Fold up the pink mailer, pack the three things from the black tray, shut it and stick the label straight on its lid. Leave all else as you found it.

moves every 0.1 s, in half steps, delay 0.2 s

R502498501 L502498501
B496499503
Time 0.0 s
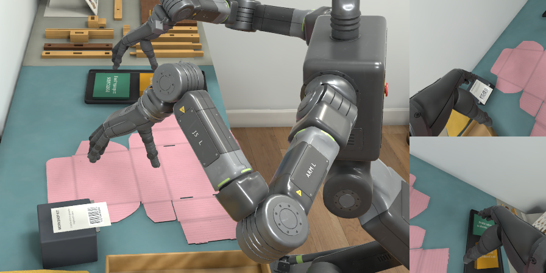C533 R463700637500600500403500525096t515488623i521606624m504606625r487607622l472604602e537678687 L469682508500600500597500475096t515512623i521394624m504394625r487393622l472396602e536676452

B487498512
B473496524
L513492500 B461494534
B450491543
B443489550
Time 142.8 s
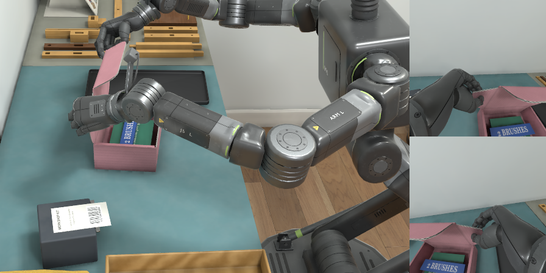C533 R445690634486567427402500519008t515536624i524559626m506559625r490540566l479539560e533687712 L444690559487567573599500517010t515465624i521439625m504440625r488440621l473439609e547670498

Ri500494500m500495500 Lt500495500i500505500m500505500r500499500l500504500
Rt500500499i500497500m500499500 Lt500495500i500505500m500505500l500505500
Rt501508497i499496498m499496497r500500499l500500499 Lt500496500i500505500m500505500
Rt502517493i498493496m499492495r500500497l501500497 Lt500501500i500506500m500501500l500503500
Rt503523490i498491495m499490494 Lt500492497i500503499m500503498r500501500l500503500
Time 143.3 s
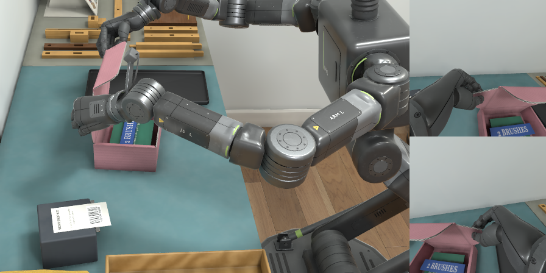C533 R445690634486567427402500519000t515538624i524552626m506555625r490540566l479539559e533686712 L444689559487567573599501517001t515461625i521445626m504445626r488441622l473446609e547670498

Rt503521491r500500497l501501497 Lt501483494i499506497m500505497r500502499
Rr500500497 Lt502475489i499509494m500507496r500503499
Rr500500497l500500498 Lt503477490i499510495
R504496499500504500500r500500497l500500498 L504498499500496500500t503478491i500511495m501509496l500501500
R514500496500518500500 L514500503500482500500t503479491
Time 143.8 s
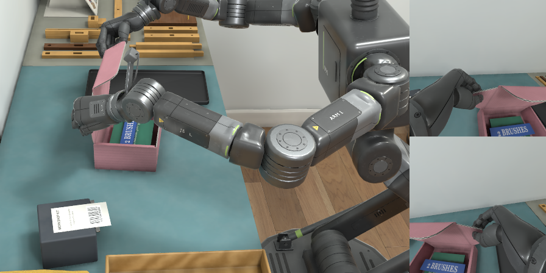C533 R445690634486567427402500519000t515540623i524552625m506554625r490540561l479540555e533687712 L444690559487567573599500517000t515458624i521446625m503445626r487442621l473449609e547670498

R526502492500530500500i497491496r500501497l500501498 L525504507501468498500
R532504488500536500500 L532504511501464498500
R529504483500538500500 L530506517501462498500
R525504477500540500500m500489495r499501498l500501498e483510471 L526506522500462500500
R524504472500538500500 L525504526500462500500
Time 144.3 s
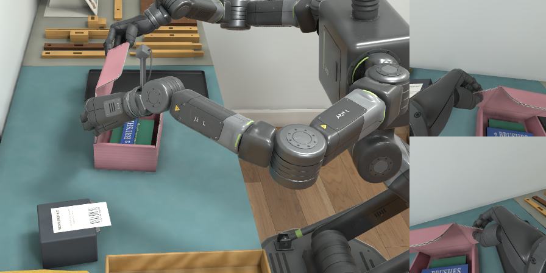C533 R450690633464567435412499548000t514541623i524552625m506555625r490541558l479541552e533689712 L450690560466567566589501545000t515458624i522447625m504445626r487442621l473449609e552667493

R524504468498538499500 L524504529501462498500
R523502464498538499500t503518493i497489496r500502499 L522504533503462499500
R521500458501536498500 L519502538503462499500
R517500455501536498500 L517500544501462498500e456498548
R512500453501538498500t502520491i498487494m498492496 L513500547500464500500t501480491i498514494r500501500e450494559
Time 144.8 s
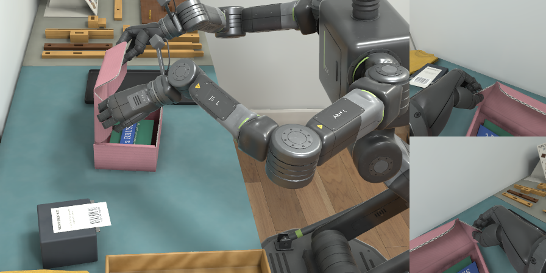C533 R454690628445567450432500573000t516540624i523555626m507553624r490543556l478542551e527691699 L454690564446567552570500572000t517458624i522445625m504447625r488443621l473449609e547669498

R508500452500534500500i498487495m498493496 L510498550500466500500t500480491i498513495m500505497
R507500462500520500500 L508498539501480498500
Rt498520491 L506500525501496498500
R504500482 Lt497482492m501507496r500501500
Rt497518492 L505500516
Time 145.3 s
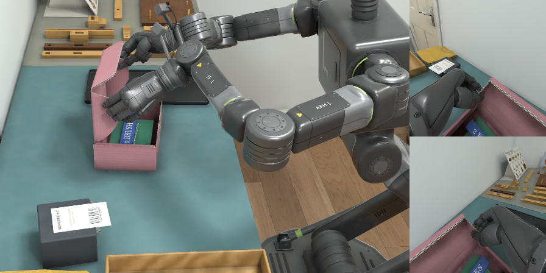C533 R455690622434567466454499589000t519541623i524558627m506553625r490543556l478542551e521691684 L455690570435567536549501587000t519457624i521441626m504446625r488444621l473449609e539668508

hold
R507502486t496517493i497485494 L507502517t496483493m500507497
R524512485t495515494m500493497e505504504 L525512515t496485494
R543522485t495514494i498486495m500494497e509514510 L544524515t495486494i499515495
R553534487499490497500e514526513 L550536513501510498500m501506497
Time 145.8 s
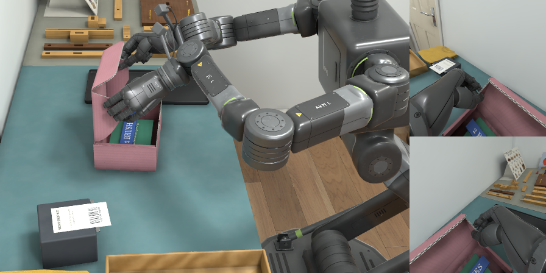C533 R457691622434567466454499589000t518541624i523558626m506554625r490543556l478542551e521691684 L456690570434566536549501587000t518458624i521441626m504446625r488445621l473449609e539669508

R548544489498488499500t496513495i499486495e518532521 L547544510503512499500t496486495i499514495m501505498
R541550493497480501500i498486495m500495497 L540550505504520501500t496486495
R537554498495472502500m500496498 L535556502506528502500
R531558502494468504500 L528560497507530504500
R525558502494470506500 L525558496507530504500t499484494m500505498
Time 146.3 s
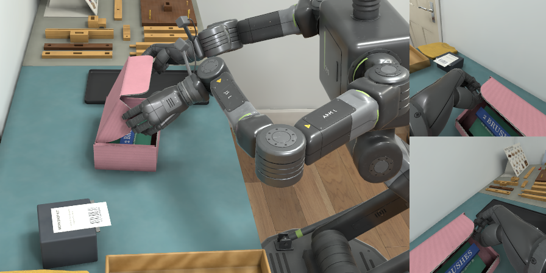C533 R468700622435563458445499584003t516539624i525560627m507554625r490543556l478542551e527699692 L468699569436563544557501582003t514461625i522440626m504446626r488445621l473449609e547675499

R515540499495480502500 L515538501t501483494
R508520496499488497500m499497499 L507520504
L502508507501506496500t499481493m501504498
L502508507
Le501494498
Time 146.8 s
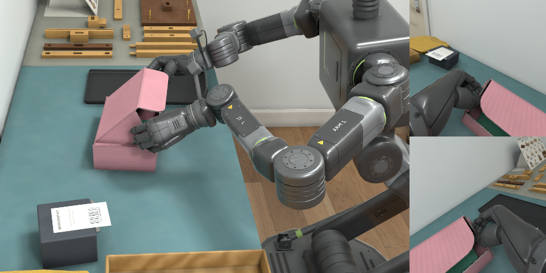C533 R472706623438559449436499577006t516535625i525560627m506554625r490543556l478542551e533703701 L471706568439559553566501575006t516463625i522440627m504446626r488445621l473449609e553679493

hold
hold
Rt497517494m500499500 Lt498486495i499511496m500503499
Rt497514495i497486495m500500501 Lt499495499i499504499m500501500
Rt497513496i497487496m500501501 Lt500501500i500499500m500499500r500499500l500499500
Rt497512496 Lt500501500i500499500m500498500r500498500l500498500
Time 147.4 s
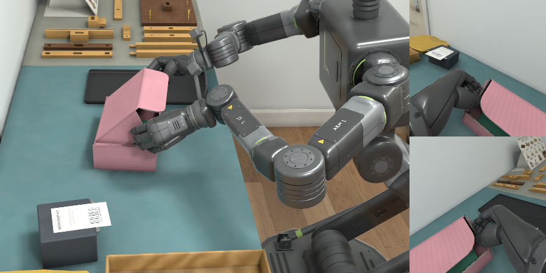C533 R472707623438559449436499577007t515535625i525560627m506554625r490543556l478542551e534703701 L471707568439560553566501575006t516464625i522440626m504445626r488445621l473449609e553679493

Rt497511497i497488496 Lt500501500i500498500m500498500r500497500l500497500
Rt498510497i497489497m500497498r500500501 Lt500502500i500498500m500497500r500497500l500497500
Rt499509497l500500501 Lt500505499i500496499m500494500r500494500l500494500
Rt498509497m500499499r500499501 Lt499509499i500491499m500490500r500489501l500485500
Rr500499501 Lt499509499i500489498m500489499r500489501l499488500
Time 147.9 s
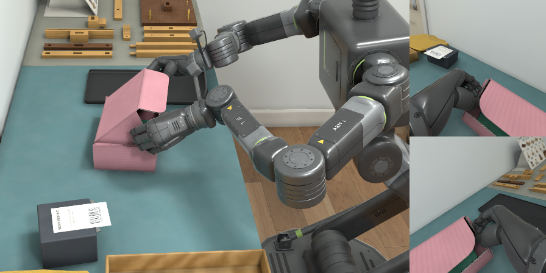C533 R472707623439560448435499576007t515535625i525560627m506554625r490543556l478542551e534703701 L471707569441560554567500574012t516467626i522436627m504442626r488442621l473446609e554679493

Rl501500501 Li499492499m500493500l500491500
Rt499509498i499491497m500499500r500500501 Li499500500l500493500
Li500504501m500499500l500495500
Rm500499499l500499501 L504496495498502499500t500503500i500501501m500497500r500497500l500494500
Ri498491497 L518486479492512493500t500508500i500494500m500491500r500491500l500491500
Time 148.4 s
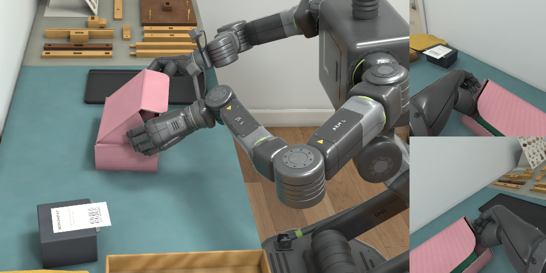C533 R472707623439560448435500576006t515534625i525559627m506553625r490542558l479541552e534703701 L471707569441560554568500574032t515476624i521428625m504431626r487430622l473429609e554679493

L529476459484522486500t500502500i500499500m500498500r500498500l500498500
L521464452479526482500t500505500i500496500m500495500r500495500l500495500
L505458460475526481500t500507500i500493500m500493500r500493500l500494500
L498450474474526483500
L498446487474526485500t500505500l500496500e495444502
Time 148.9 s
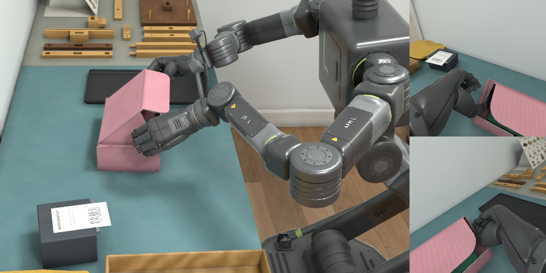C533 R472707623439560448435500576006t515535625i525559627m506553624r490542558l478540553e534703701 L476703561456572554578500562043t515482624i521424626m504424626r487423622l473421609e561669486

L497442501474526485500e483444513
L493438514473526486500e470444526
L491440526473528486500e464454532
Rm500500501r500499501 L490444535473528486500t500502500i500498500m500498500r500498500l500498500e455456544
L489458551474526485500e450458553
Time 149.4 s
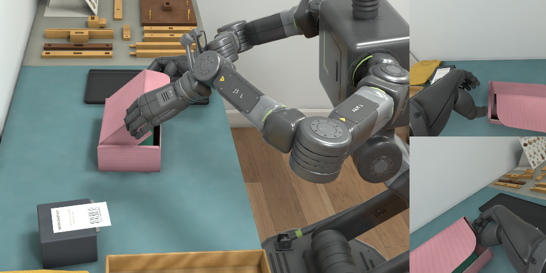C533 R472707623439560448435500576006t515535625i525559627m506553624r490542558l478540553e534703701 L475687561482590540592501539056t515488624i521418626m504418626r487417622l473415609e556655490

L490476566474526485500t500502500r500498500e441464568
L488496583477526481500t500504500i500496500m500496500r500496500l500499500e436470582
L487508593477526480500t500503500i500497500m500497500r500498500l500498500e437476592
L489514600477526480500t500505500i500495500m500495500r500495500l500497500e439480604
L490516602477526481500t500503500i500498500m500497500r500497500l500497499
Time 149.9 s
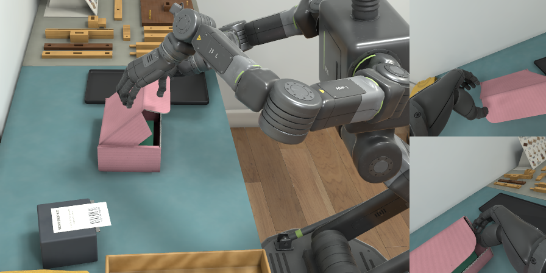C533 R472707623439560448435500576006t515535625i525559627m506553625r490541559l478540553e533703701 L472683576503597523598492519063t515492625i521414626m504414626r487413622l473412609e540645509

L493516601477524481500t500506500i500495500m500494500r500494500l500495498
L493516593479522482500l499494498
L497510558487514489500
hold
L503498497
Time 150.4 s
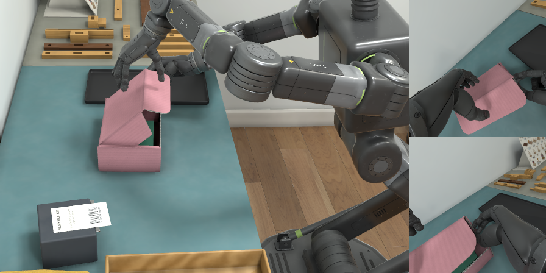C533 R472707623440560448435500576006t515535625i525559627m506553625r490541559l478540553e533703701 L470687601524597500597476500076t515499625i521408626m504407626r487407622l473407608e529643537

L501498496502500501500
hold
hold
L503498499
Rt500509497m500499499
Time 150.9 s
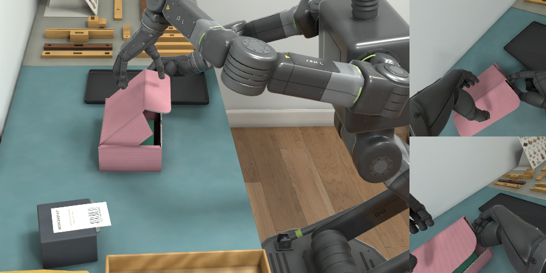C533 R472707623440560448435500576006t515535625i525559627m506553625r490541559l478540553e534703701 L470688601524597500597476499077t515499625i521408626m504407626r487406622l472405607e529644537

L502498494
L502498494
L502498494
hold
hold
hold
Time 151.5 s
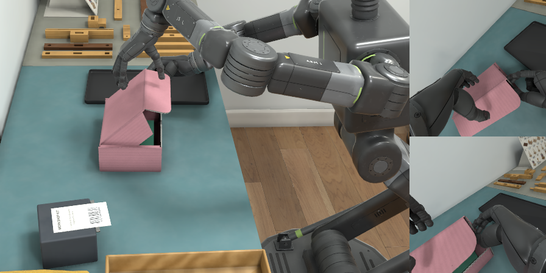C533 R472707623440560448435500576005t516535625i525559627m506553624r490541559l478540553e534703701 L470688601524597500597476499077t515499625i521408626m504407626r487406622l472405607e529644536

Rt499510497i497490497 L507504498500498506500t500497500i500502500m500503500r500503500l500502501
Rt499515495i497487495m500497498 L514510496501496511500t500496500i500501500m500501500r500505500l500505502
Rt499518494i497485495m500495498r500501498l501501499 L516514495500494513500t500499500m500501500r500501500l500502501
L514516496500494513500t500496500i500503500m500505500r500505500l500505501e506496481
Rl500501498 L514516496500494513500t500496500e506496483
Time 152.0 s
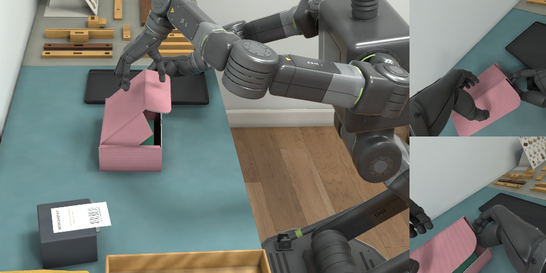C533 R472707623440560448435500576003t516537624i525558626m506553624r490542558l478541553e534703701 L472690600518598500598482502073t515497625i521409626m504408626r487410622l472409608e530644533

R503500499t500511496i497490496m499497498l500500499 L515514499500494513500i500503500m500505500
Rt500503499i499498499m500499499l500500501 Lt500497500i500503500
Rt501499500i500502500m500501500r500500501 L504504499t500499500i500499500m500501500
Rt501499500i500502500m500502500 Lt501493500i500502500m500502500
Rt500498500i500503500m500503500 L503502499t501487500i500505500m500504499
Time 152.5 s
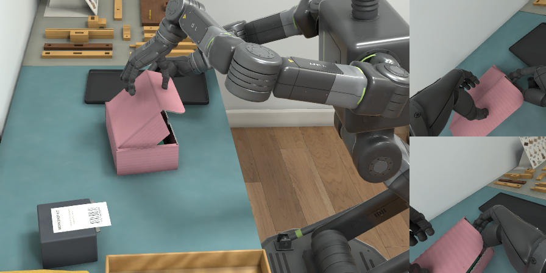C533 R472708623440560447434500575003t515537624i525557626m507552624r490542557l478541552e534703701 L474693600510599501599490506065t514493624i521413626m504414626r487414622l472412609e531644530

Rt500498500i500503500m500503500 Lt502483499i500508500m500505499
Rt500494500i500507500m500507501r500499501l500499501 Lt501500500i500501500m500499500
Rt500487500i500510500m500512501r500500502l501498503
Rt501484499i499509499m500512501r500500502l500500503 Lt501507500
Rt501486499i499505499r500500502l500500503 L503500499t501505500
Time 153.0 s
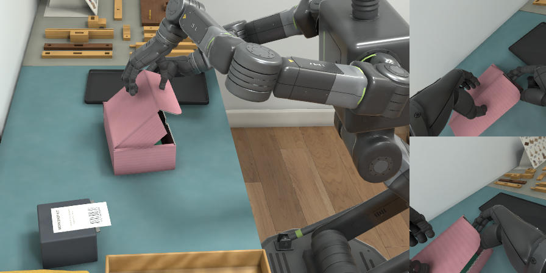C533 R472708623440560447434500575018t515530624i525565626m506561625r490542559l478540554e534703702 L474693600510599500599490506057t515489624i521417626m504416625r487414622l472412609e531644530

Rt501491499m500504500r500500502l500500503
Rl500500502
R506496500t500494500i500504500m500505500r500500502
R523494508506488496500t500494500i500505500m500506500l500500501e507484528
R540492520510474491500t500495500i500505500m500506500r499500502e519470555
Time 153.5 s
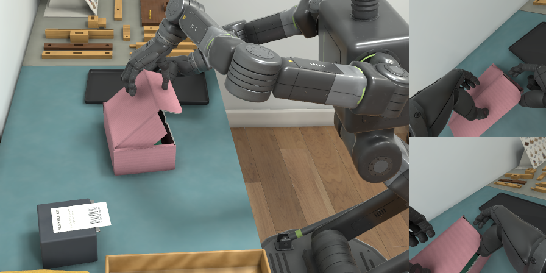C533 R472708623440560447434500575041t515515623i524571625m506571625r490542562l478540558e534703702 L474693600510599500599490506062t515493624i521416626m504415625r487414622l472412609e531644530

R538488532512466489500t500502501i500504500m500504500 Lt500499500
R525490538515466488500t500505501r500499501l501499501
R507490542514466490500r500499501
R493492540513466492500t500501500i500502500m500502500 Lt500499500
R479492529515466494500i500502500r500499501
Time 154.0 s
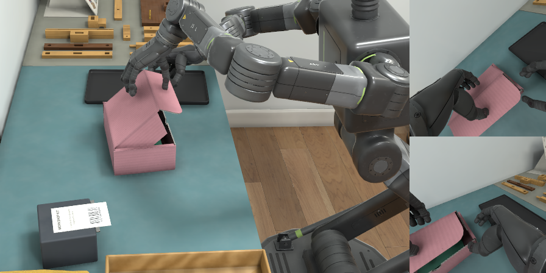C533 R479706631462571441416500554047t515515624i524577625m507577625r490541565l479539559e541693718 L474693600510599500599490506062t516493624i521416626m504415625r487414622l472412609e531644530

R470494515516466497500t500498500i500503500m500503500 Lt499498500
R463496504515466499500t500497500i500503500m500503500
R460498499515466501500r500500501
R460498499516466501500t500496500i500504500m500504500
R460498501516466501500t500498500i500502500m500502500e482478492 Lt500497501
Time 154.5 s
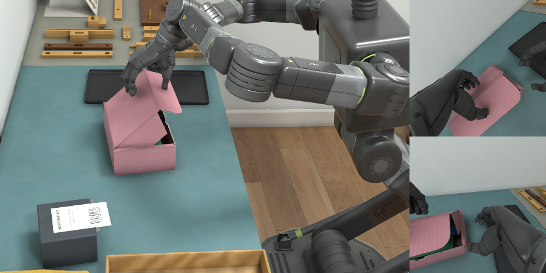C533 R472706635483580443403497525053t515513624i524581625m507581625r490540566l479539559e543686724 L474693600510599500599490506062t515493624i521416626m504415625r487414622l472412609e531644530

R460500501516466503500t500496500i500504500m500504500e480480489
R460504499515466505500t500498500i500502500m500502500e480486485
R457510496516466508500t500497500i500502500m500502500 Lt500497500
R454512493515466512500i500501500
R451518488515468512500t500499500
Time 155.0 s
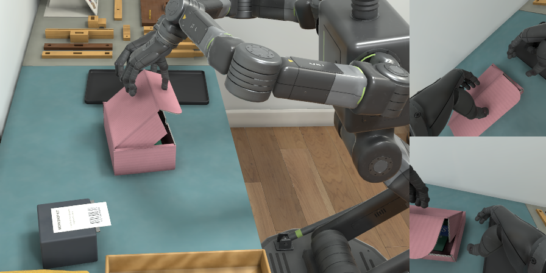C533 R461707635497587452401492493061t515509624i524585625m507585625r490540566l479539559e538682720 L474693600510599500599490506061t515492625i521416626m504415625r487414622l472412609e531644530

R448520484514468513500 Lt500498499
R450522481516468514500
R456526474516468514500
R473536455515470512500
R492544442513474511500
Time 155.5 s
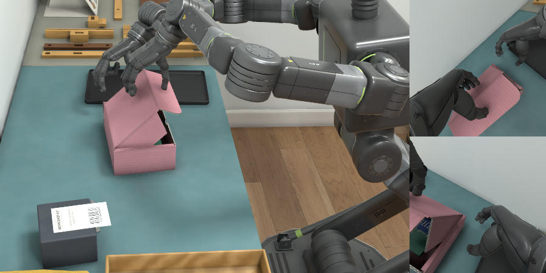C533 R447715630500593464410484459063t515508624i524586625m507586625r490540566l479539559e529683709 L474693600510599500599490506061t515491624i521416626m504415625r487414622l472412609e531644530

R515534456508484507500
R526518479
R523504495502500501500
hold
Lt500498501
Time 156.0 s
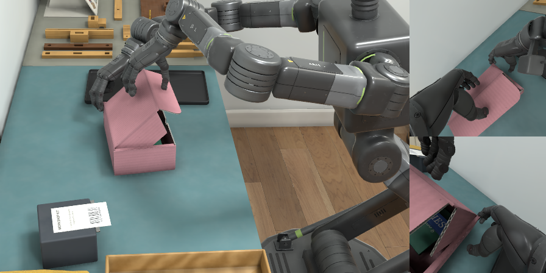C533 R449722623499595469415483450064t515508624i524588625m507586625r490540566l479539559e527686704 L474693600510599500599490506061t515491624i521416626m504415625r487414622l472412609e531644530

Ri500497500
Ri500496500
hold
R501498498500496500500 L503498499499498502500t500498500r500501500l500501500
R495498496500484500500i500496501 L513502500499488508500t500497500i500501500m500501500
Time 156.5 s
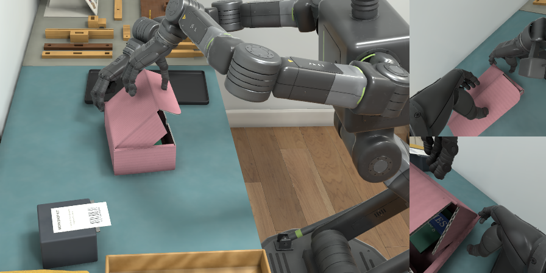C533 R450722623499595470415484450064t515508624i523588625m507586625r490540566l479539559e527686704 L474693600510599500599490506061t515491625i521416626m504415625r487414622l472412609e531644530

R487498494500472500500i500495501 L523506501499476515500t501492500i500504500m500503500r500502500l500501500
R493496485500474500500 L522510503497476522500t501487499i500507500m500504500
R503496473500484500500i501498500e486496478 L518512502495482528500i500507499m500505499r500507500l500507500
R505498479i501501500 L515514501495490534500t501504500i500500499m500501500r500502500l500502500
L512514502494498536500t501505500i500501500m500501500r500502500l500501500
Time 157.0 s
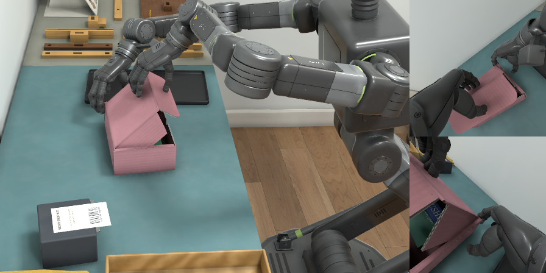C533 R448722620505595470425484436062t515508624i523584626m507586625r490540566l479539559e524686699 L477695601495600498598505521048t514483624i521420626m504419625r487418622l473416609e531642532

R503496499i500501499 L508514501491500537500t501505500l500499500e497498514
L506518500491500537500i500502500m500502500r500502500l500502500
Ri500501499 L504518499491500537500t501496500m500501500r500506500l500506500
Ri500501500 L503518499491500537500t501491500i500503500m500501500
L503516499491500539500
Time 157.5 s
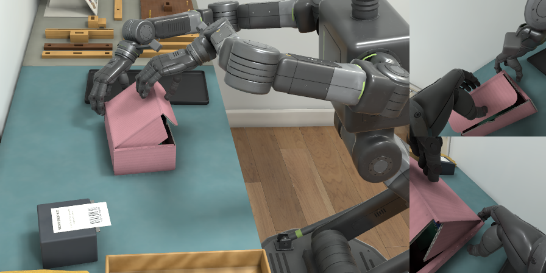C533 R448722619505595470425484436063t515508624i524586625m507586625r490540566l479539559e524685698 L478699601463592492590538521052t515488624i521421625m504421625r487422622l473420609e530643534

L503516499491500539500t501493500i500503500m500502500r500502500l500503500e490516530
L501518498491500539500t501495500i500503500m500503500r500502500e490518537
L501518498492500535500
L510528501
L520540503501500498500t500499500
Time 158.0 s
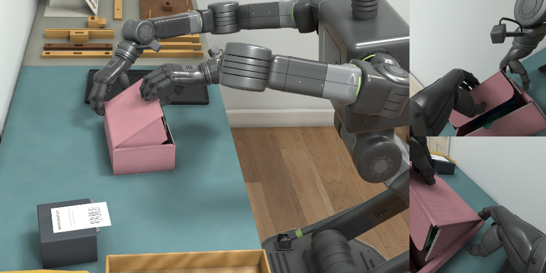C533 R448722619505595470425484436064t515508624i524587625m507586625r490540566l479539559e524685698 L477702601434574485572568517039t515478624i521425625m504424625r487426622l473425609e527647542

Ri500498501 L518532502503500480500t501500500i500501500
L511514499507500468500t500499500i500501500r500501500e503496478
L509500499509500463500t500499500i500499500m500499500r500499500l500499500e507484473
Ri500498500 L513498500507500460500t500499500i500501500m500499500r500499500
Ri500498500 L515500501507500460500t500501500i500501500
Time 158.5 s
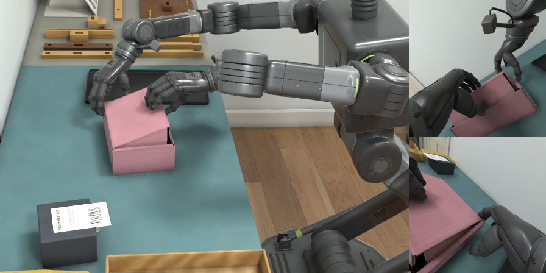C533 R448722619505595470425484436064t515508624i524587626m507586625r490540566l479539559e524685698 L481708602448584488582554519041t515479624i521423626m504423625r487426622l473425609e527649540

L516508501509500463500t500502500i500500499m500499500r500499500l500498500
Ri500500499 L518526502509500463500t500509500i500494500m500494500r500491500l500490500
L518544502508500465500t500510500i500491500m500492500r500490500l500492500e499522491
Ri500501500 L513534500505500479500t500509500i500492500m500494499
L504512499503500492500i500497500l500497500
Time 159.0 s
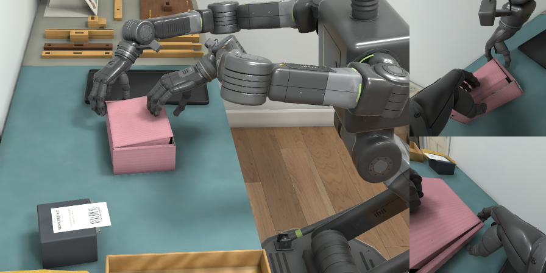C533 R448722619505595470425484436063t515508624i524585625m507586625r490540566l479539559e524685699 L486714603479598495595521522056t515486624i521417626m504413625r487417622l473416609e528651535

Li500501500
hold
Li500502500m500502501
Li500503500m500503501
R501496496
Lm500503500
R501496496 Lm500503500
Lm500504500
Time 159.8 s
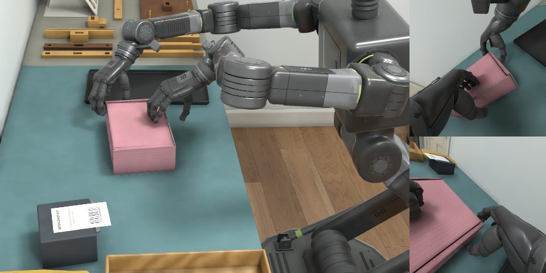C533 R448722619505595470425484436063t515508624i524586626m507586625r490540566l479539559e524685698 L487715603483598496596518522062t515491624i521415625m504412625r487415622l473413609e528652534

hold
R503496499
R499486504502498501500t500501500 L504488495t500502500i500499500m500502500r500498500l500498500
R488460517504494501500t500506500i500498500m500498500r500500499 L507456486499504502500
R483442524508486503500t500502500i500499500m500499500r501500500 L507436467499504508500t500499500i500501500m500504500r500502500l500502500
R492444518511476506500t500504500i500496500m500495500r501500500 L505450430496502518500t500495500i500503500m500501500e527468435
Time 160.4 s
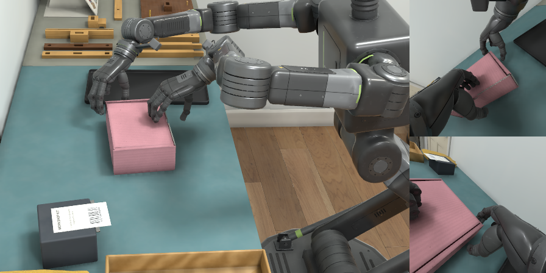C533 R447718621505596471426484434061t515509624i524585626m507585625r490540566l479539559e523684698 L487712602482598496596518521063t515492624i521415625m504414625r487413622l473411609e529650533

R501456509511470506500t500505500i500496500m500495500r500500501 L500472403496500524500t500499500i500501500m500501500r500501500l500503500e534482419
R505462504511468506500i500496500m500495500r499500500 L499480392495500526500t500499500r500504500l500503500e542492409
R506464502511468506500t500504500i500495500m500495500 L501482392495500526500t500496500i500503500m500502500r500506500l500506500e548498409
R506468500511468506500t500503500i500495500m500496500 L501482392493500525500t500499500i500501500m500501500r500501500l499500500e555498413
R507476498511468506500t500504500i500495500m500495500 L501486392493498525500t500496500i500505500m500505500r500504500l499503500e560510413
